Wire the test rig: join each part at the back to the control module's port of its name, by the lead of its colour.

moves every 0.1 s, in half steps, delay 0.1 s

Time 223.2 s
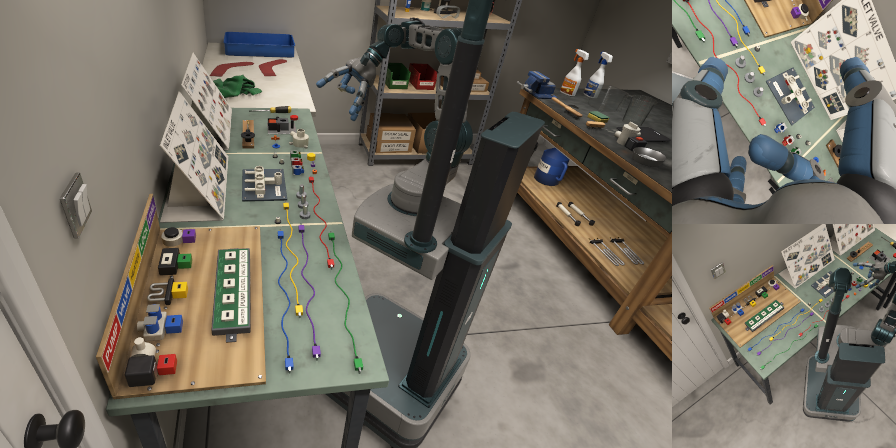C537 R511628592442573464449503586051t500407658i593500658m500476599r407500658e594575574

B508500569
B509500574
B509501576
R497500499 B509501578
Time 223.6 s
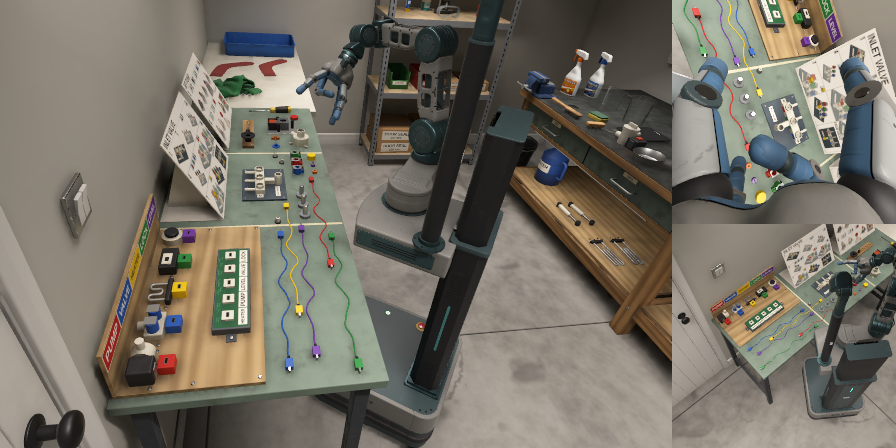C537 R492629574453573451430503571051t500407658i593500658m500476599r407500658e575575576

B509501577
B510501573
B509500568
R501500502 B508500563
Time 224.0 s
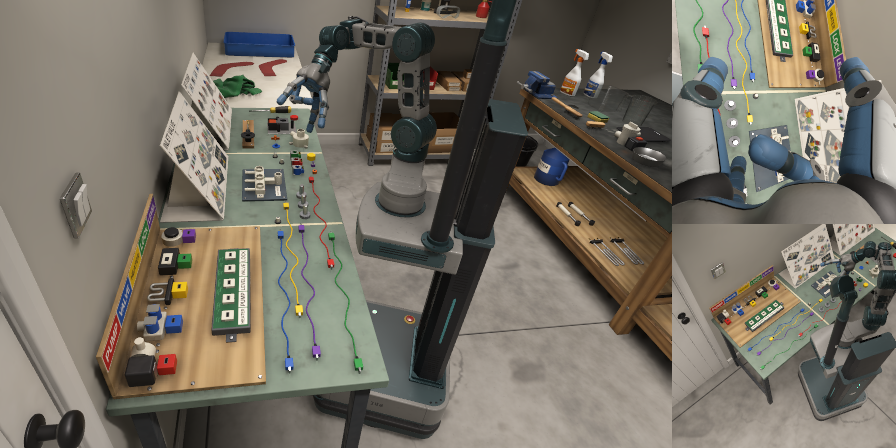C537 R478629553465573441416503554051t500407658i593500658m500476599r407500658e559575574

B507500556
B506500547
B504500536
B503500525
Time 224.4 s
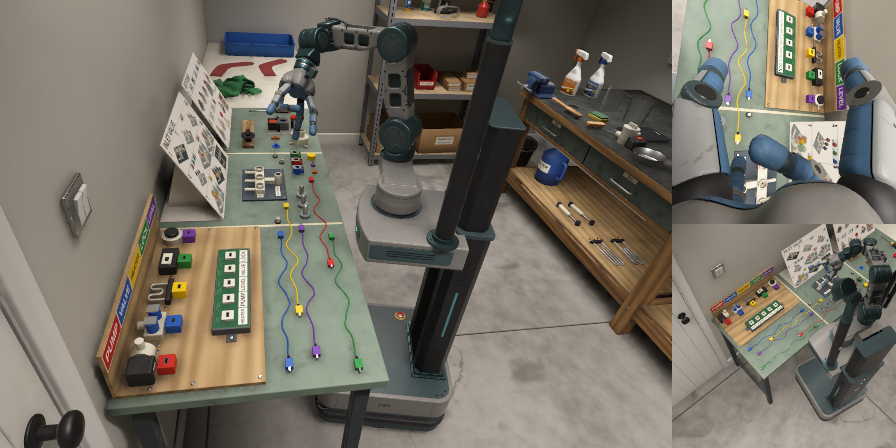C537 R473629540474573437409503541051t500407658i593500658m500476599r407500658e551575572

B502500513
R500500502
hold
hold
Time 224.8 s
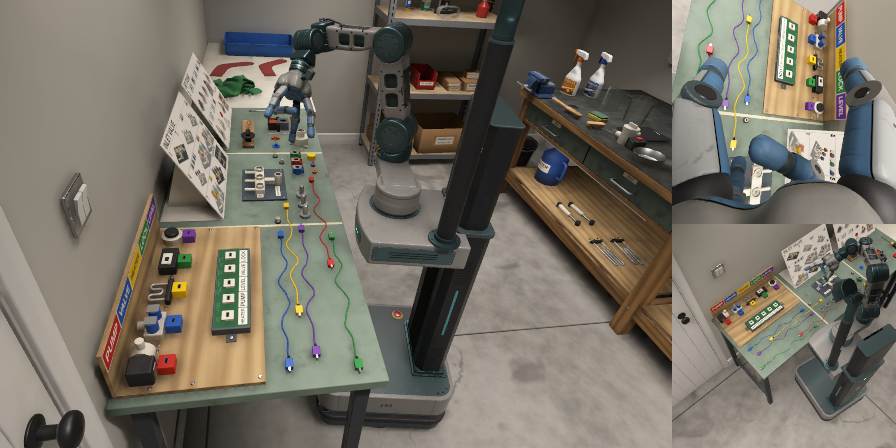C537 R472629536476573436408503538051t500407658i593500658m500476599r407500658e547575571

hold
R500500500
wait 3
Rt500508500i500500499r500500499
Rt500525505i483500505r517500505
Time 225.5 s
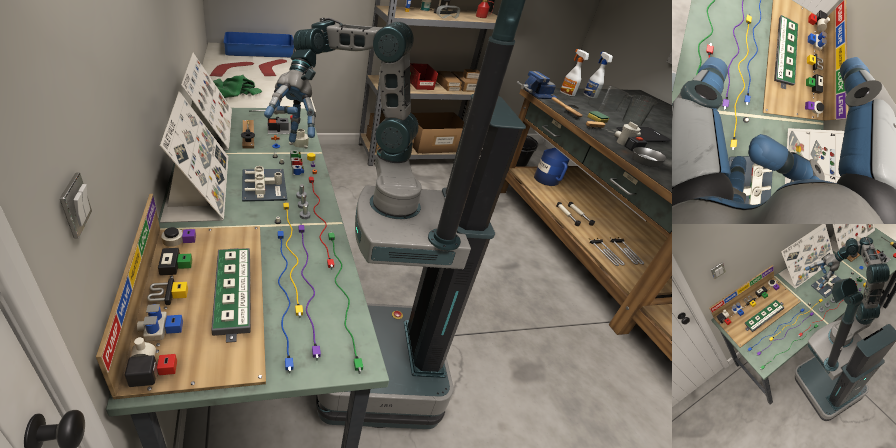C537 R472629536476573436408503538051t500407658i593500658m500476599r407500658e547575571

Rt500542506i477500506r523500506
Rt500540503i477500506r523500506
Rt500541497i476500504r524500504
Rt500540491i476500502r524500502
